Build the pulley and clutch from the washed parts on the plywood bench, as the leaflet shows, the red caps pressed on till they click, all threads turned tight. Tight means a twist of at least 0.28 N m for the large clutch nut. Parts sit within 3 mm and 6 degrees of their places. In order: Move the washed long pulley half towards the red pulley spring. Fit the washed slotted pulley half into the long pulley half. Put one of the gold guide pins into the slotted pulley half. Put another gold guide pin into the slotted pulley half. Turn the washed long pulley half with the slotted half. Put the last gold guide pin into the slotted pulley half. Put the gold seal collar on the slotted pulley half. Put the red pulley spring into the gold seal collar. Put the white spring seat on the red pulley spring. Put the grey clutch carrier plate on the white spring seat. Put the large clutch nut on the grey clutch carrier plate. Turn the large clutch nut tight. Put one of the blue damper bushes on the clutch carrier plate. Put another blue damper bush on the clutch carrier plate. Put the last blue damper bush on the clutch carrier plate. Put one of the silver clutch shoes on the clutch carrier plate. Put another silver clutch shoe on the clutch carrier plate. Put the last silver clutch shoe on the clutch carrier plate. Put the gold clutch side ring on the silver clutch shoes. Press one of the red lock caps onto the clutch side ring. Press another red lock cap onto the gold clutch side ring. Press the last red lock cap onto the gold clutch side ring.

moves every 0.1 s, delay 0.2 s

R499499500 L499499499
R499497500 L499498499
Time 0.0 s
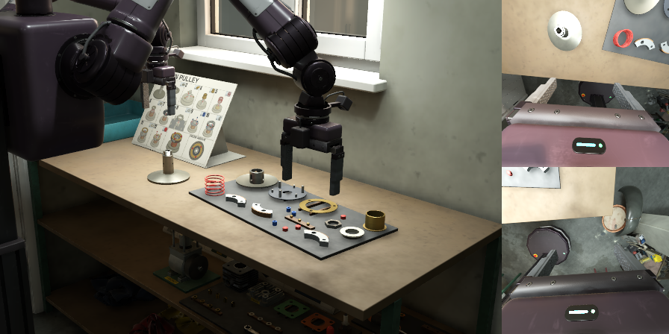C518 R528608543500600500571500430110e469490566 L432606695500600500571500430110e360516687

R499493499e501495500 L499493500e503495500
R499487499e502488500 L499487500e503488500
R499482499e502483501 L499482499e503482500
R498478500e500481501 L498478499e502480500
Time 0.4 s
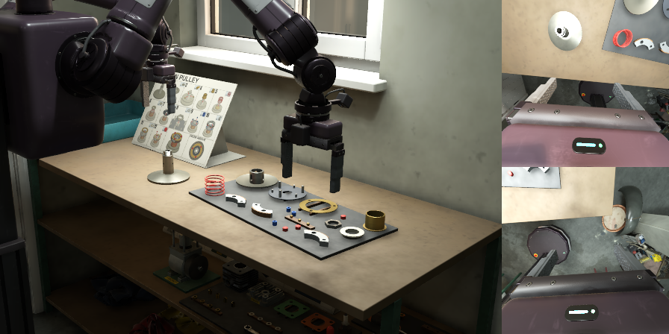C518 R528605543500600500571500430110e469488566 L432603696500600500571500429110e360513687

R498474500e498479501 L498474499e502479499
R499476500e500480500 L499476500e502480500
R499478499e501480500 L499478500e503480500
R499479499e501481501 L499479500e503480500
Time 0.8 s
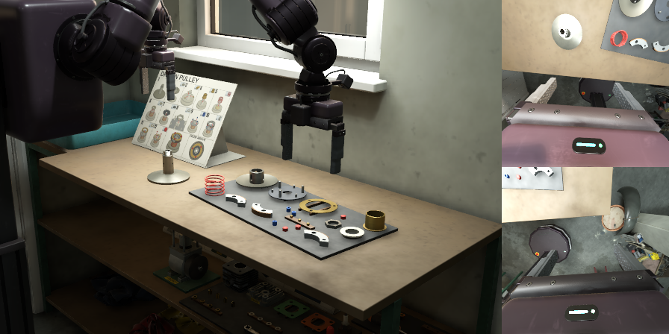C518 R528594543500600500571500430110e468478566 L432593695500600500571500429110e360504687

R499480499e502481501 L499480499e503481500
R499480499e502481501 L498480499e503481500
R499479500e501481500 L498479499e503480500
R499480500e502481501 L499480499e503481500
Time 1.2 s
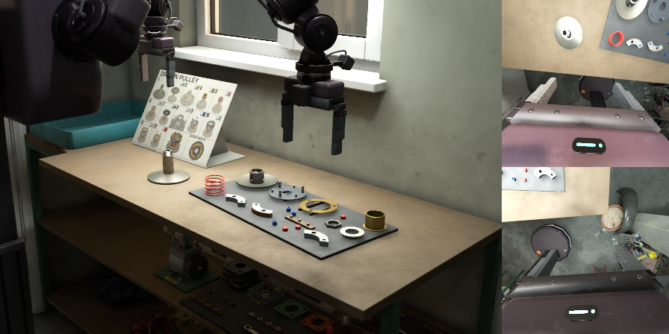C518 R528585543500600500571500430110e468469566 L432584695500600500571500429110e360495687

R498479499e502481501 L499480499e503480500
R498479499e502481501 L499480500e503480500
R499479500e501480500 L499479500e503480500
R499479500e502481500 L498479499e503481500
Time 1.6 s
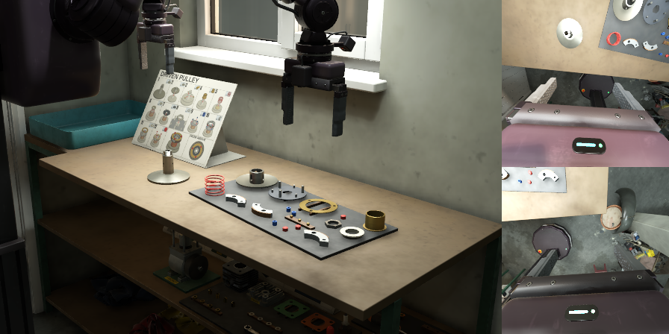C518 R528576543500600500571500430110e468460566 L432575695500600500571500430110e360486687

R499479499e502481501 L498479499e503481500
R499480499e502481501 L499480500e503481500
R499482499e503482500 L499482500e504481500
R499487500e505484501 L498487499e504484501
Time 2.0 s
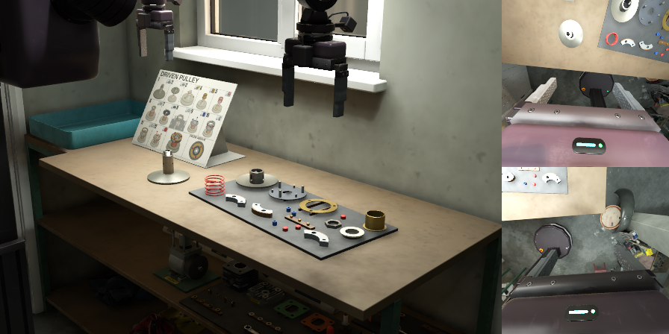C518 R528568543500600500571500430110e468451566 L432566695500600500571500430110e360477687

R499493500e505492501 L498493499e503491501
hold
hold
hold
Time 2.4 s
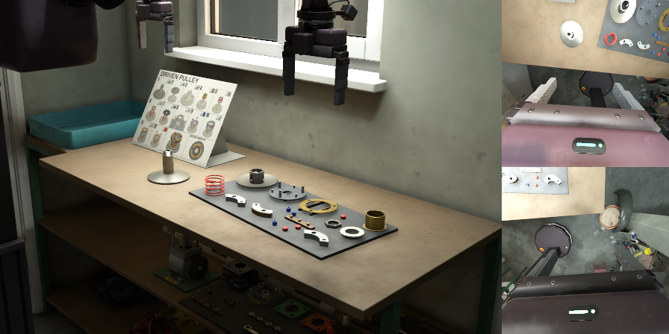C518 R528564543500600500571500430110e469447566 L432563695500600500571500430110e360472687

R498498499 L499499499
hold
B502498498
B508492491
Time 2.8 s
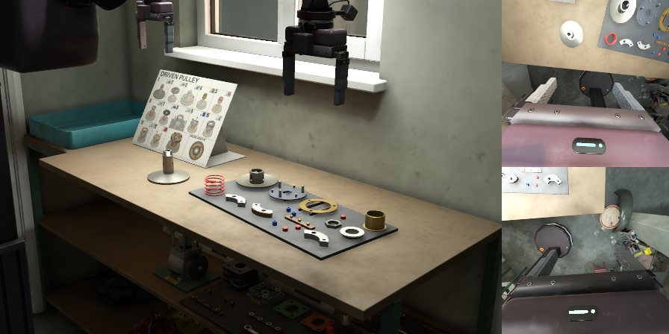C518 R528564543500600500571500430110e469447566 L432563695500600500571500430110e360472687

B515484482
B523477473
B529470466
B535464459
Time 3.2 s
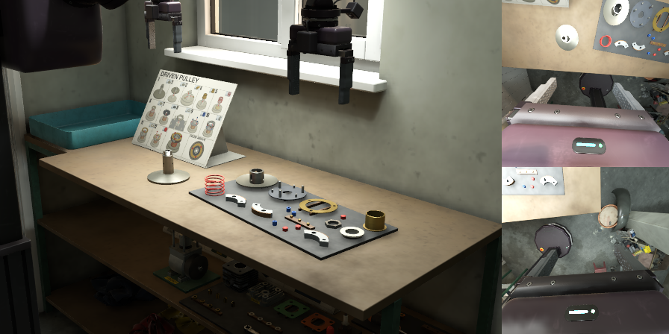C518 R533563536500600500567499426110e478447561 L445563693500600500567499426110e375472688

B539459454
B541456451
B542454449
B542454448
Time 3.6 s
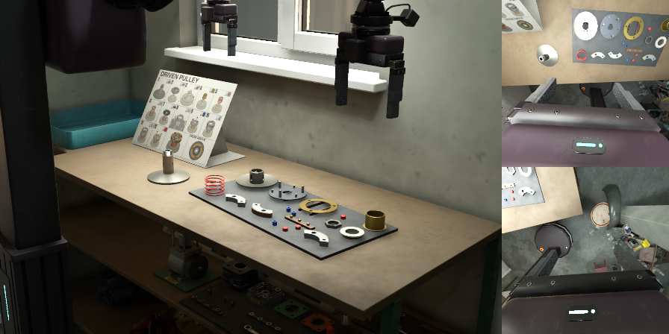C518 R554564514500600500557500418110e500447547 L488563681500600500557500417110e415472686

B542455449
B540458452
B536462457
B531467462
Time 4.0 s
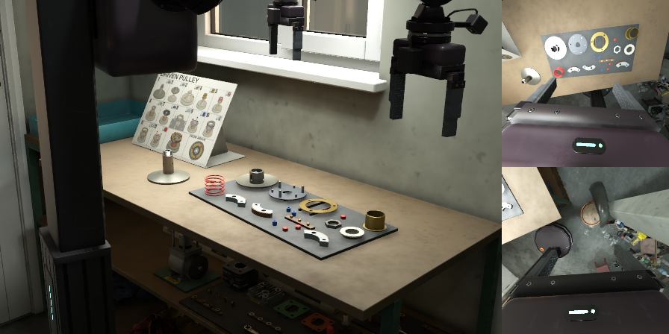C518 R569564485500600500543500410110e521447527 L531563661500600500543500410110e459472678

B526473469
L494498502 B520480477
B512488486
B505495494
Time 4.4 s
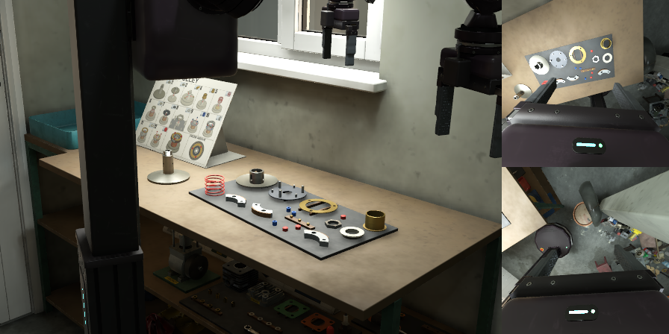C518 R578565466500600501534501406110e533447513 L556563645499600500534501406110e486472669

hold
hold
hold
hold
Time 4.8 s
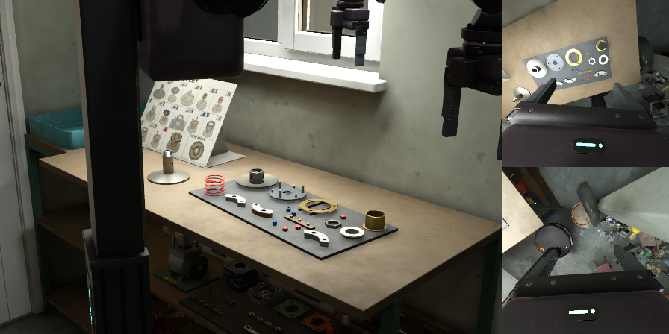C518 R577564465500600500533500406110e534447511 L557562644500600500533500406110e489472668

hold
hold
hold
hold
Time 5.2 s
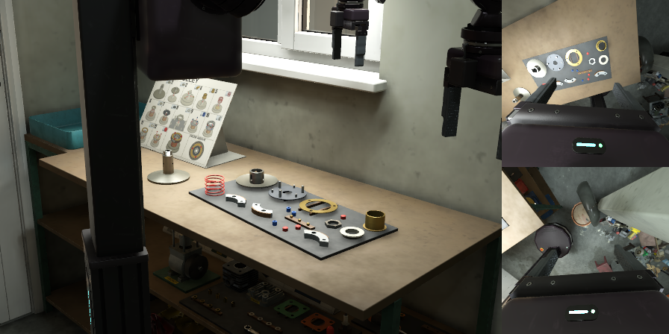C518 R578564464500600500533500406110e535447511 L559563644500600500533500406110e490472667

hold
L498490501
L499482500
L499486499
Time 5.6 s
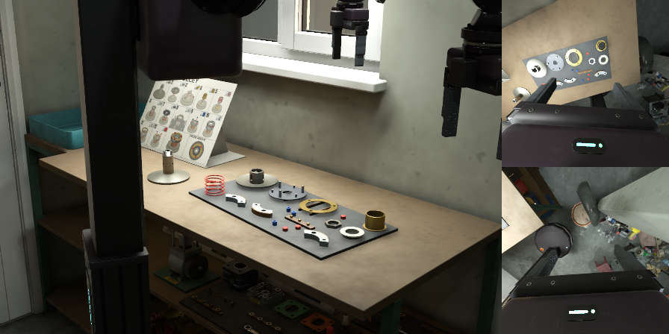C518 R578564465500600500533500406110e535447511 L558561644500600500533500406110e489472667

hold
hold
hold
hold
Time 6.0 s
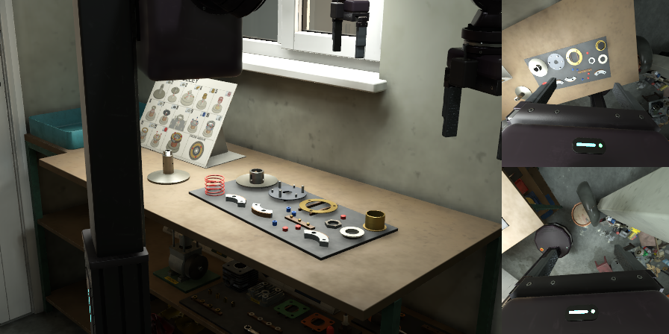C518 R578564464500600500533500406110e535447511 L558558644500600500533500406110e489470667

hold
L498499500
L497499500
hold
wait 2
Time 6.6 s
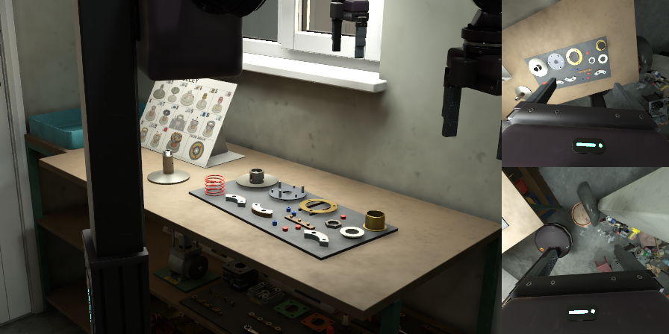C518 R578564464500600500533500406110e535447511 L558558644500600500533500406110e488470667

L499499500
L501500499
L504501498499501499500
L508502496498501497500e506508501
L511503495498501496500e508512503
L514504494498502496500e510515503
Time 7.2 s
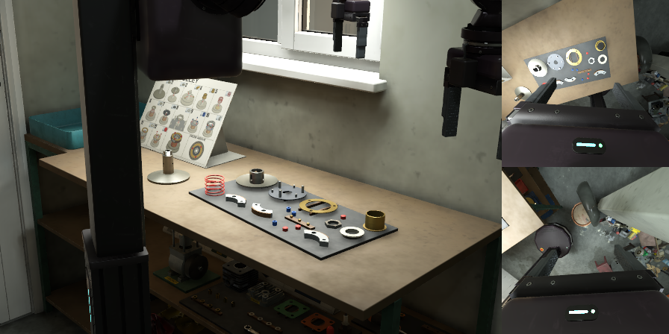C518 R578564464500600500533500406110e535447511 L560558643501600499532499405110e489472667

L518504493497502495500e511518503
L520505493496501494500e510521504
L522506494496500493500e510524505
L524507495495499493500e510527505
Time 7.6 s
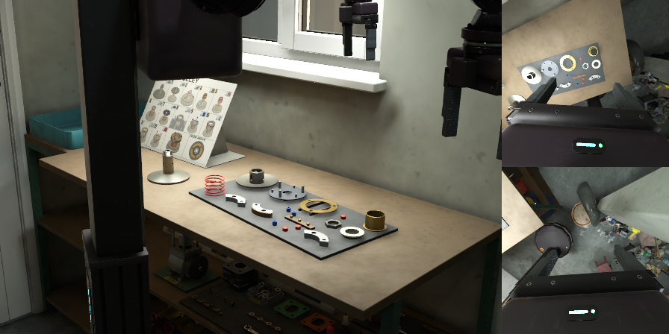C518 R578564464500600500533500406110e535447511 L567560640508600495530493405110e493479669

L524508498495498493500e509530505
L523510502495496493500e507532505
L522512506494495493500e505534505
L521514511494494493500e503537505
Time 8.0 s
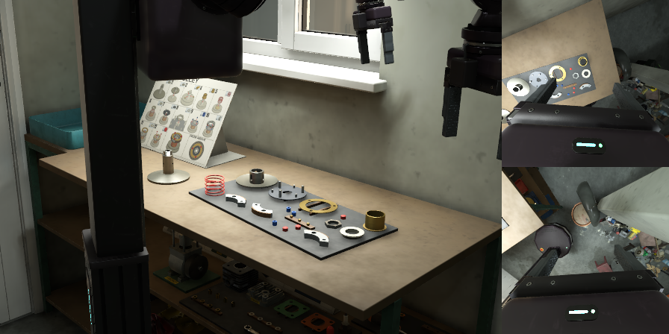C518 R578564464500600500533500406110e535447511 L578563638518598488531483406110e496492672

L517518518495492494500e502537503
L512523525495489496500e500539503
L507527531496488498500e497539501
L501532536496487499500e493538501
